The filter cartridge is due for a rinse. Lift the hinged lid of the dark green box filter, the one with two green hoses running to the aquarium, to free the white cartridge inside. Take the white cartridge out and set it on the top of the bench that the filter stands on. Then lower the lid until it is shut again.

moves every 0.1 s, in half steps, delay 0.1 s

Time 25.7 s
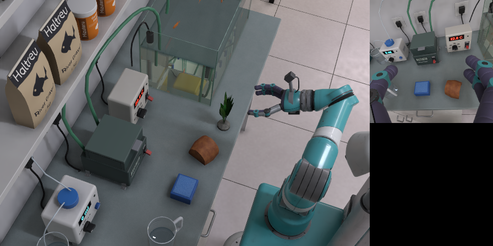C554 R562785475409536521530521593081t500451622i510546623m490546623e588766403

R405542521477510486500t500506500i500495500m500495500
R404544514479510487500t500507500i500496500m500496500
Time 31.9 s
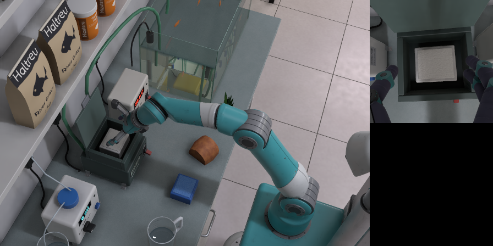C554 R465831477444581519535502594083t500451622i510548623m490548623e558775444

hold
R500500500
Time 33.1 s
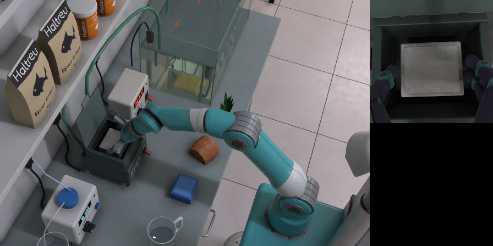C554 R462846479446582519534500594082t500451622i510548623m490547623e552780446

R500510500
Rm500501500
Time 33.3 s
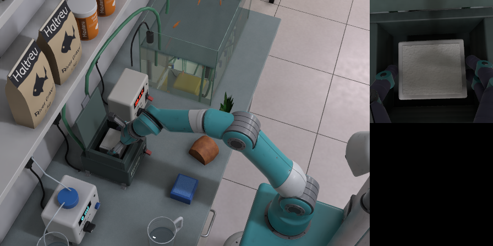C554 R462848479446582519534500594082t500451622i510548623m490547623e552781446

hold
R501500502
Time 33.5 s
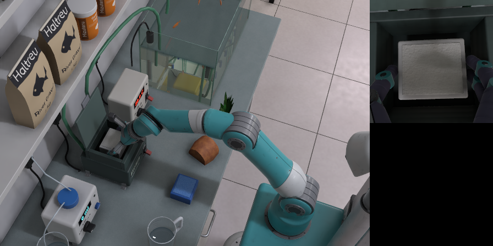C554 R462848479446582519534500594082t500451622i510548623m490548623e552781446

Rt500505500i500496500m500495500
Ri500495500
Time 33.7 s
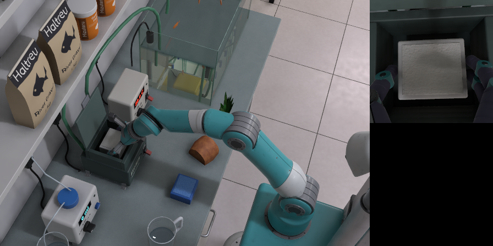C554 R462848479446582519534500594082t500451622i510548623m490547623e552781446

Ri500495500m500495500
Rt500499500i500499500m500499500
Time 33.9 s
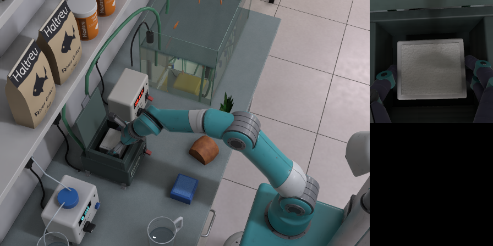C554 R463848479446582519534500594077t500453622i510545623m490545623e552781447

Rt500505501i500496501m500495501
Rt500512501i500492501m500491501
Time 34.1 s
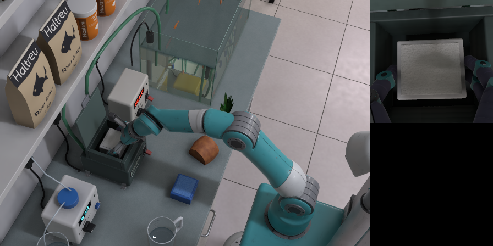C554 R463848479446582519534500594078t500452622i510545623m490545623e552781447

R500498500t500516500i500489500m500488500
R500490500
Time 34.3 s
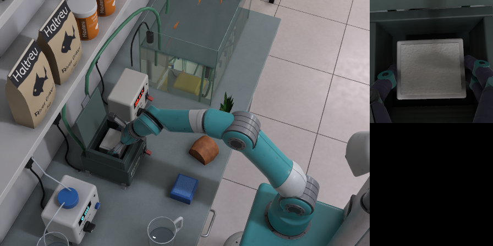C554 R463848479446582519534500594076t500454623i510544623m490544623e552781447

R500478500t500516500i500488500m500487500
R504456498
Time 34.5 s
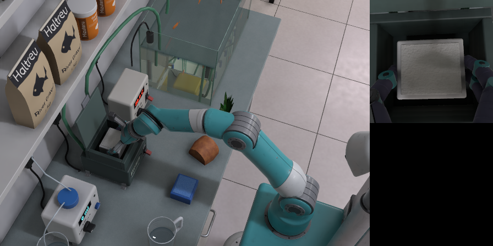C554 R463847479446582519534500594075t500454623i510544623m490544623e552780446

R506436498
R511426495
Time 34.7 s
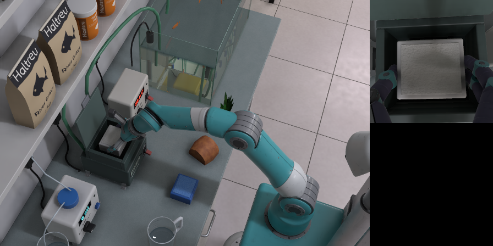C554 R463841479446582519534500594075t500454623i510544623m490544623e553779446

R517432493
R513456495
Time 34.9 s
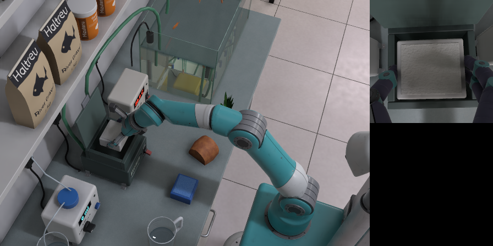C554 R464833478446582519534500594075t500454623i510544623m490544623e555777445

hold
hold
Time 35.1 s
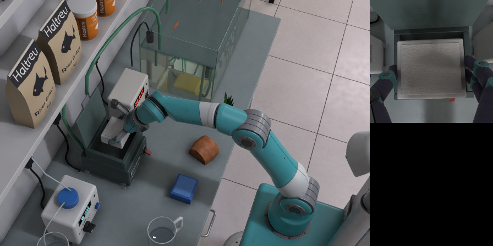C554 R466830478446582519534500594075t500454623i510544623m490544623e558775444

hold
R510500483500494500500
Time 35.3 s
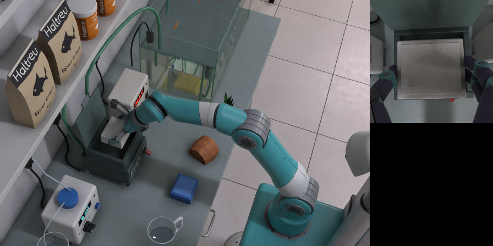C554 R465830478446582519534500594075t500454623i510544623m490544623e558775444

R522500460500484500500
R537498434500474500500
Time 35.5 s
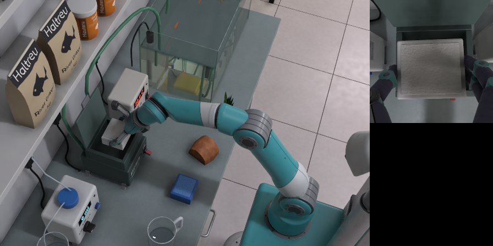C554 R467830475445582518531500595075t500454623i510544623m490544623e558775444

R546498418499466498500
R551500409499462498500
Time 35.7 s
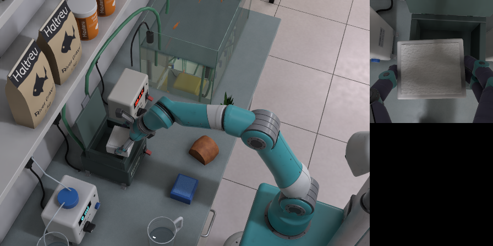C554 R471830468444582512521500598075t500454623i510544623m490544623e563771441

R551504409500462500500
R550516412500462500500
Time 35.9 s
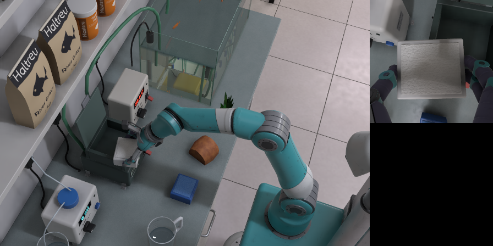C554 R476830458443582504507500600075t500454623i510544623m490544623e568768438

R547530415497464499500
R538556430497468499500
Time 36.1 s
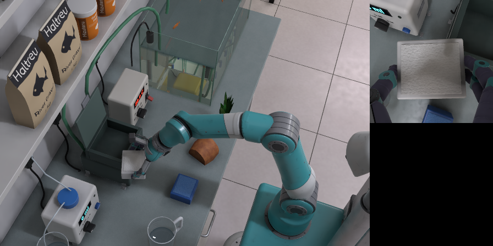C554 R481832448442582497493499600075t500454623i510544623m490544623e574765436

R530578446499474498500
R517592469499482498500
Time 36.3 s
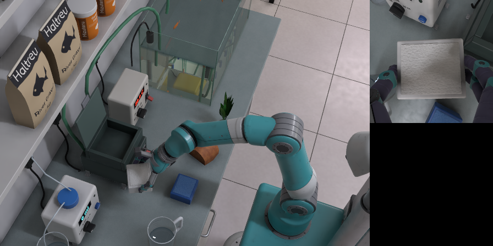C554 R485839441443582490483500598075t500454623i510544623m490544623e576764434

R507598486497490499500
R503602497498494501500
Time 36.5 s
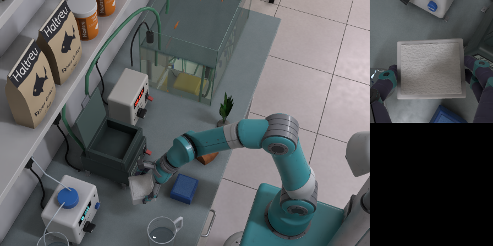C554 R487849438444582487477500597075t500454623i510544623m490544623e573765434

R502600499500494500500
R501586502
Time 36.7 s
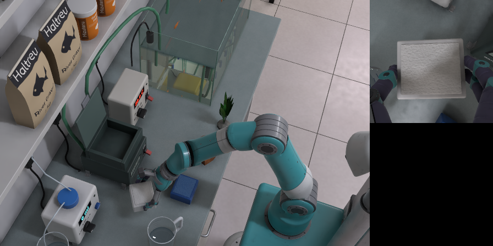C554 R487860438444582485475501597075t500454623i510544623m490544623e567768436

R501568502
R501542502
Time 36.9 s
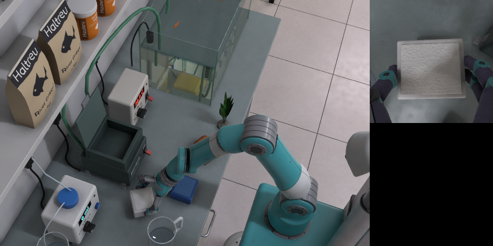C554 R487869438445582485474501597075t500454623i510544623m490544623e561772437

R500522500
hold
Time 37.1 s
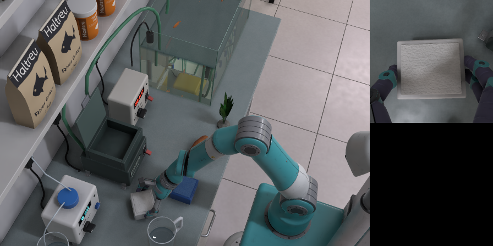C554 R487873438445582485474501597075t500454623i510544623m490544623e558774438

hold
hold
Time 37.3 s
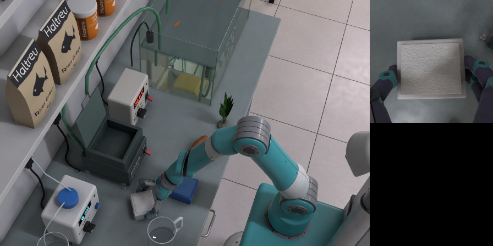C554 R487873438445582485474501597075t500454623i510544623m490544623e557774438

Rt500512500i500491500m500491500
Rt500504500i500497500m500497500
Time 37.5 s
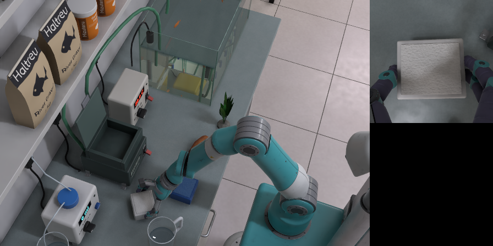C554 R487873438445582485474501597075t500454623i510544623m490544623e557774438

Rt500499500i500501500m500501500
Rt500498500i500502500m500502500
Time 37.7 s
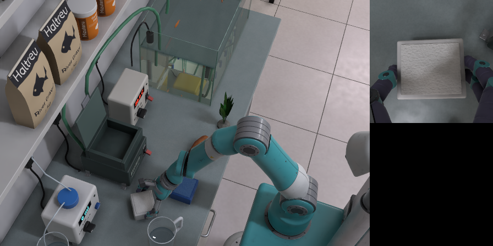C554 R487873438445582485474501597076t500454622i510544623m490544623e557774438

Rt500497500i500503500m500503500
Rt500496500i500504500m500504500
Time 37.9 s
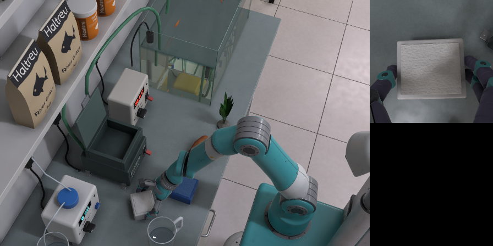C554 R487873438445582485474501597079t500452623i510546623m490546623e557774438

Rt500494500i500506500m500507500
Ri500505500
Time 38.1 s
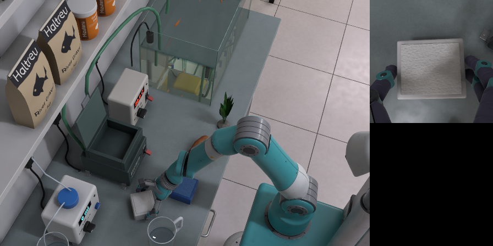C554 R487873438445582485474501597084t500450623i510548623m490548623e557774438

hold
Rm500501500
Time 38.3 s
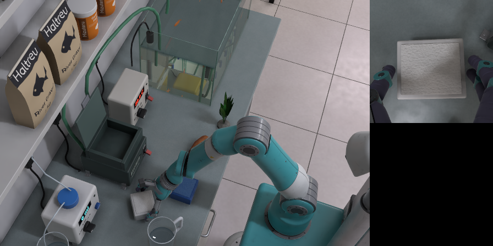C554 R487873438445582485474501597091t500446623i510551623m490552623e557774438

Ri500501500
hold
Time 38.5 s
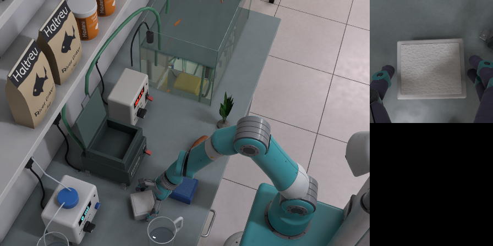C554 R487873438445582485474501597092t500446622i510552623m490553623e557774438

Rt500501500
hold
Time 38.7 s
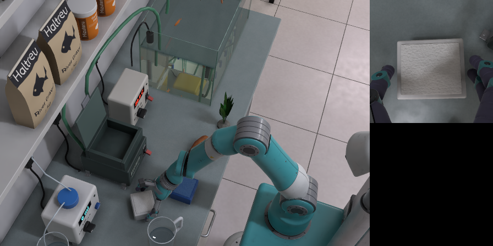C554 R487873438445582485474501597092t500446622i510552623m490553623e557774438

hold
R501480502505496502500t500508500i500492500m500492500
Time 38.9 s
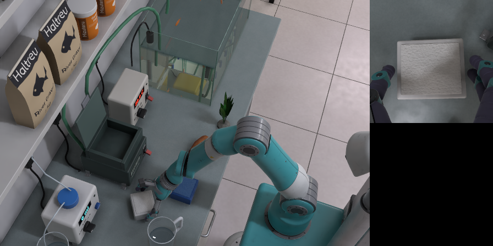C554 R487873438445582485474501597092t500446622i510552623m490553623e557774438

R503454501510494502500t500512500i500488500m500488500
R506424500514492503500i500489500m500488500
